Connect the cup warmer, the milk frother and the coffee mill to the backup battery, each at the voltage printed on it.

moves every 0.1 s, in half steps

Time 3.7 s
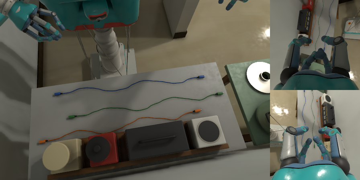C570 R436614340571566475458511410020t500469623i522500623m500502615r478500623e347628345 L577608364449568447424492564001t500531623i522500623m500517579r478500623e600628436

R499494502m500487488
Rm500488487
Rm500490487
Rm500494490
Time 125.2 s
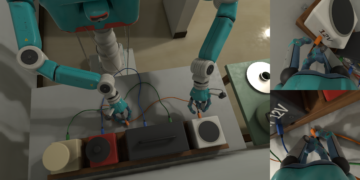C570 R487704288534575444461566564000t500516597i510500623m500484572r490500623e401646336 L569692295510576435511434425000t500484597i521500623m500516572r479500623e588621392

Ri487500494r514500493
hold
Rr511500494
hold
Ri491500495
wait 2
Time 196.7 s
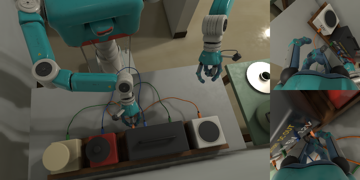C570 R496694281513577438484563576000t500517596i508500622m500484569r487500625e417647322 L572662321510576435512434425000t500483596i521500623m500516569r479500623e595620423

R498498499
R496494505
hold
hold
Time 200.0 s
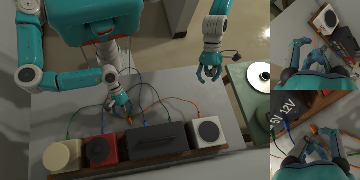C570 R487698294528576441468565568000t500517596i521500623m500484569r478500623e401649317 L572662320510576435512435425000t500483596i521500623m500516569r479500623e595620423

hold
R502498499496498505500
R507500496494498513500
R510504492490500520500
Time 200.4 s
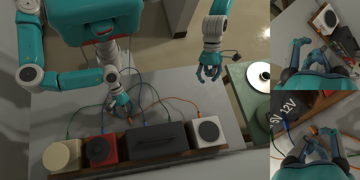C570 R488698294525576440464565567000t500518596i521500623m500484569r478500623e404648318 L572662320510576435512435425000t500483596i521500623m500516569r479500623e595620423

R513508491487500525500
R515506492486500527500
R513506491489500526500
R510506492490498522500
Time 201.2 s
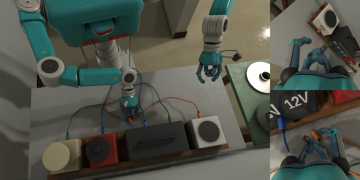C570 R492702289503570429444560557000t500518596i521500623m500484569r478500623e421646324 L572662320510576435512435425000t500483596i521500623m500516569r479500623e595620423

R499498502
hold
R500496500500500500500
hold
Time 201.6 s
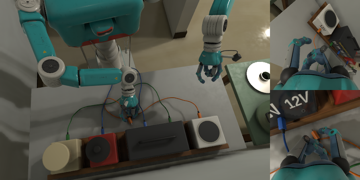C570 R492702289503570428444560556000t500517596i521500623m500484569r478500623e421646324 L572662320510576435512435425000t500483596i521500623m500516569r479500623e595620423

hold
Ri494500500r507500500
hold
hold
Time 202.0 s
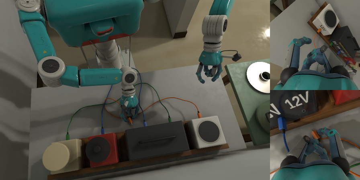C570 R492702289503570428444560556000t500517596i518500623m500484569r482500624e421646324 L572662320510576435512435425000t500483596i521500623m500516569r479500623e595620423

Ri497500500
hold
hold
hold
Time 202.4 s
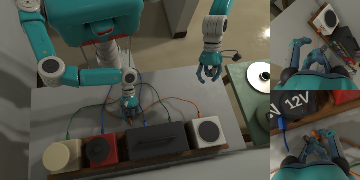C570 R492702289503570428444560556000t500518596i515500623m500484569r485500623e421646324 L572662320510576435512435425000t500483596i521500623m500516569r479500623e595620423

hold
hold
R499504502
R500510500
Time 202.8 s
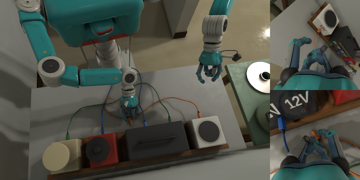C570 R492702289503570428444560556000t500517596i515500623m500484569r485500623e421647324 L572662320510576435512435425000t500483596i521500623m500516569r479500623e595620423

R500512500
R502510501500502500500
R501506502
hold
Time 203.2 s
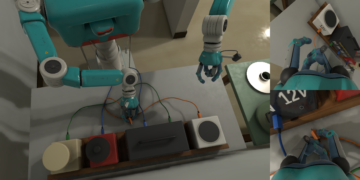C570 R493705289502570428444560557000t500518596i515500623m500484569r486500623e422648324 L572662320510576435512435425000t500483596i521500623m500516569r479500623e595620423

Rr499500500
hold
hold
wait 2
Ri488500497r511500497
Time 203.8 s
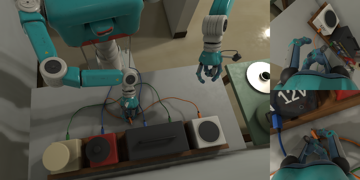C570 R493705289502570428444560557000t500517596i515500623m500484569r486500623e422648324 L572662320510576435512435425000t500483596i521500623m500516569r479500623e595620423

hold
Ri488500496r512500496
Ri486500493r513500494
hold
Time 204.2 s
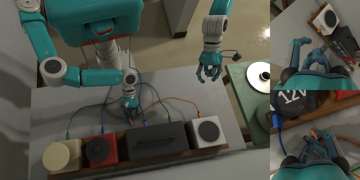C570 R493705289502570428444560557000t500518596i510500623m500484569r490500623e422648324 L572662320510576435512435425000t500483596i521500623m500516569r479500623e595620423

hold
hold
hold
hold
R498492499501500498500
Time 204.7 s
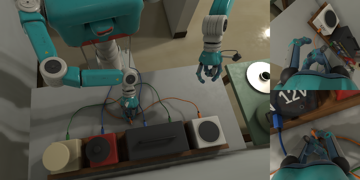C570 R493705289502570428444560557000t500517596i510500623m500484569r491500623e422648324 L572662320510576435512435425000t500483596i521500623m500516569r479500623e595620423

R496484499502500492500
R496482501506500479500
R494482500510500465500
R494484500513500460500
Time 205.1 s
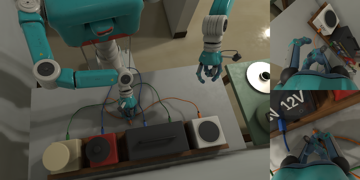C570 R492702289513572431454565560000t500518596i505500621m500484569r495500621e415648321 L572662320510576435512435425000t500483596i521500623m500516569r479500623e595620423

R494488500513500462500
R496490501508500471500
R498492501505498483500
hold
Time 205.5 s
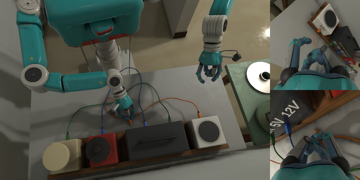C570 R492700290529572437468569565000t500517596i505500621m500484569r495500621e405650318 L572662320510576435512435425000t500483596i521500623m500516569r479500623e595620423

R499496502501500498500
hold
hold
Rt500498504i508500502r492500502 Lm500500508
Rt500486517i508500500r492500500
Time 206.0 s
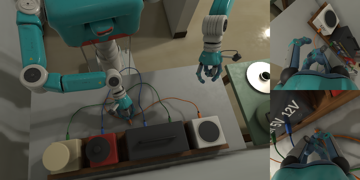C570 R492700290530572437469569565000t500517597i505500621m500484569r494500621e405651318 L572662320510576435512435425000t500483596i521500623m500516569r479500623e595620423

Rt500483516i508500500r492500500
Rt500482513i510500501m500499507r490500501
Rt500482509i511500502m500500504r489500502
Rt500487506m500500503
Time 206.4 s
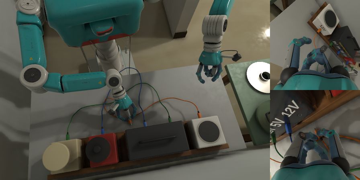C570 R492700290529572437469569565000t500496616i516500622m500483577r483500622e405651318 L572662320510576435512435425000t500483596i521500623m500516569r479500623e595620423

Rt500493502r495500501
Rt500499499
Rt500499500
Rt500493505
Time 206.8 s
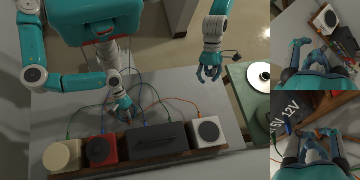C570 R492700290529572437469569565000t500490618i521500623m500483579r479500623e405651318 L572662320510576435512435425000t500483596i521500623m500516569r479500623e595620423

hold
hold
R498502501t500499501
R498506501
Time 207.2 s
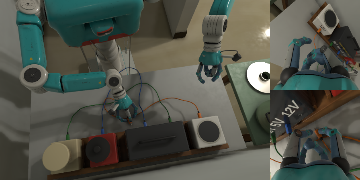C570 R492701290530572437469569565000t500483623i522500623m500483579r478500623e405651318 L572662320510576435512435425000t500483596i521500623m500516569r479500623e595620423

R499510502500502500500
R499514502
R499516502500502500500
R499514502
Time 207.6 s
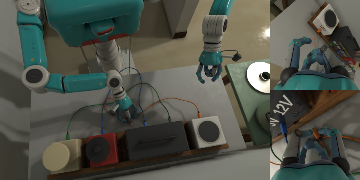C570 R491704290529572437470569565000t500484623i522500623m500483579r478500623e405653319 L572662320510576435512435425000t500483596i521500623m500516569r479500623e595620423

R499510502
R499504502
R499500502
hold
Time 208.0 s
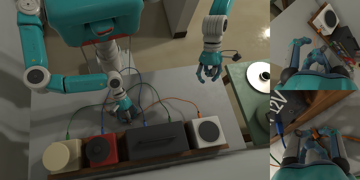C570 R491706290529572437470569565000t500484623i522500623m500483579r478500623e405654319 L572662320510576435512435425000t500483596i521500623m500516569r479500623e595620423

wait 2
Rt500501500
hold
Rt500502500
hold
Rt500502499
R496498499
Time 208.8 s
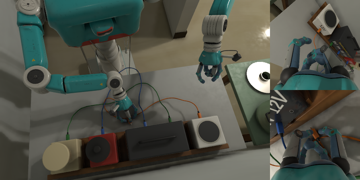C570 R491706290529572437470569565000t500484623i522500623m500483579r478500623e405654319 L572662320510576435512435425000t500483596i521500623m500516569r479500623e595620423

R494498498t500501498
R494500498
R494500498t500500499
R492498498
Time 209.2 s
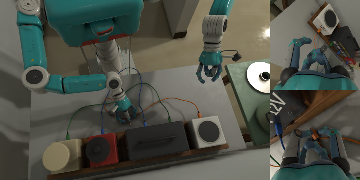C570 R490706289529572437470569565000t500484622i522500623m500483579r478500623e404654318 L572662320510576435512435425000t500483596i521500623m500516569r479500623e595620423

R492498498t500500501
Rt500501502r501500500
Rt500500501
Rt500499501r502500500
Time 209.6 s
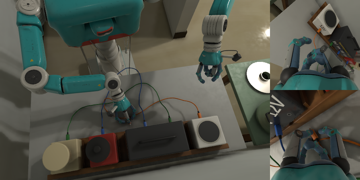C570 R490706289529572437470569565000t500484623i522500623m500483579r478500623e403654318 L572662320510576435512435425000t500483596i521500623m500516569r479500623e595620423

Rt500499500
Rr502500499
hold
hold
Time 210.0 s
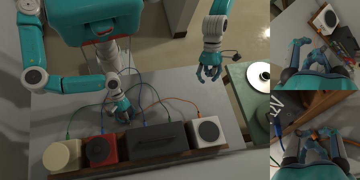C570 R489706289529572437470569565000t500483623i521500623m500483579r480500623e403654318 L572662320510576435512435425000t500483596i521500623m500516569r479500623e595620423

R498500501r500500499
Ri500500501r499500500
R498502499t500501499i501500501
R498504499i502500502r499500501
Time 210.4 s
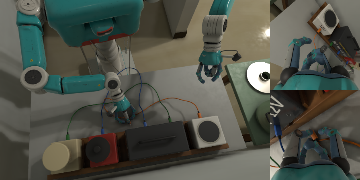C570 R489706289529572437470570565000t500484623i520500623m500483579r479500622e403654318 L572662320510576435512434425000t500483596i521500623m500516569r479500623e595620423

Ri503500502r499500501
R499504502501500498500i505500503r498500502
Rt500499500i506500503
Rt500499501i507500503r497500502
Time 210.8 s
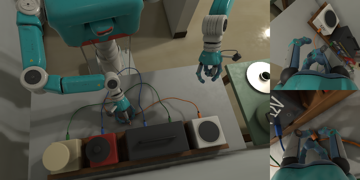C570 R489706289529571436470570565000t500484623i520500623m500483579r479500624e403654318 L572662320510576435512434425000t500483596i521500623m500516569r479500623e595620423

Ri508500502r496500501
Ri509500502
Ri510500501
R498506499
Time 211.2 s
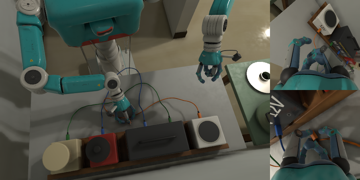C570 R489706289529571436470570565000t500483623i523500623m500483579r478500623e403654318 L572662320510576435512435425000t500483596i521500623m500516569r479500623e595620423

hold
R498502499
R501500498
R501500496
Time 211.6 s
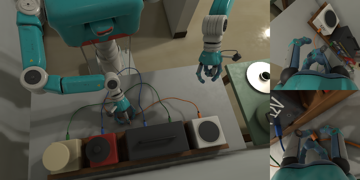C570 R489706289529572437470570565000t500483623i527500623m500483579r477500624e403654318 L572662320510576435512435425000t500483596i521500623m500516569r479500623e595620423

R503500497i492500499r502500499
R501502496i490500500r503500499
R501504498r505500498
R501504502500500500500i490500499r502500499
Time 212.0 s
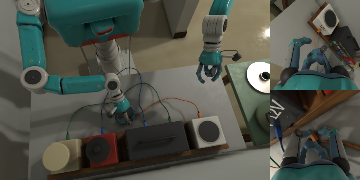C570 R489706288529571436470570565000t500483624i521500624m500483579r479500623e403654318 L572662320510576435512435425000t500483596i521500623m500516569r479500623e595620423

Rr499500500
R503504503i494500498r498500501
Ri499500498
Ri504500499
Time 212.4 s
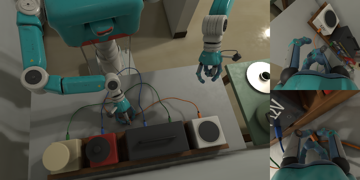C570 R489706288529571436470570565000t500483624i516500622m500483579r480500622e403654318 L572662320510576435512435425000t500483596i521500623m500516569r479500623e595620423

Rt500501499i508500499r498500501
Ri506500501r496500502
Rt500502498i503500501r494500502
Rt500503498i500500501r492500503
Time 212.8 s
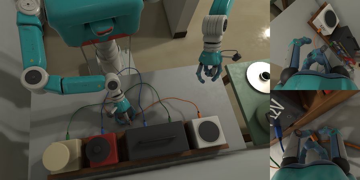C570 R489706288529571436471570565000t500484622i522500622m500483579r480500623e403654318 L572662320510576435512435425000t500483596i521500623m500516568r479500623e595620423

R499498504i500500501r491500503
R499496504i500500502r490500503
R501490504500498500500t500499501r490500503
R501486504t500498502i499500500r493500502
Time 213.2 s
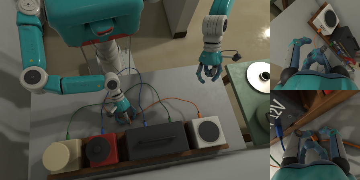C570 R489705288530571437470570565000t500485622i522500624m500483579r471500626e403654318 L572662320510576435512435425000t500483596i521500623m500516569r479500623e595620423

R505486505r501500499
R506490508t500499501i500500499r506500498
R506494508498500499500r507500498
R505496505
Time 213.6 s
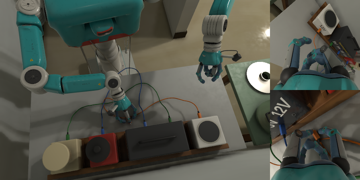C570 R491704289530571436470570564000t500484623i521500623m500483579r476500624e404653318 L572662320510576435512435425000t500483596i521500623m500516569r479500623e595620423

Rr503500499
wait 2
Rt500503500i497500500r504500500
hold
Ri497500500
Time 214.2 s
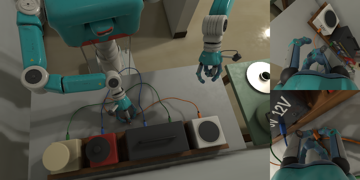C570 R491704289530571436470570564000t500486623i520500623m500483579r480500623e404653318 L572662320510576435512435425000t500483596i521500623m500516569r479500623e595620423

hold
hold
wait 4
R501500502
R503502503
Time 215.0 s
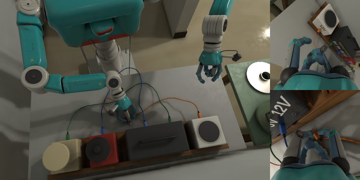C570 R491704289530571436470570564000t500487623i519500623m500483579r481500623e404653318 L572662320510576435512435425000t500483596i521500623m500516569r479500623e595620423

R503506503
R501506502
hold
hold
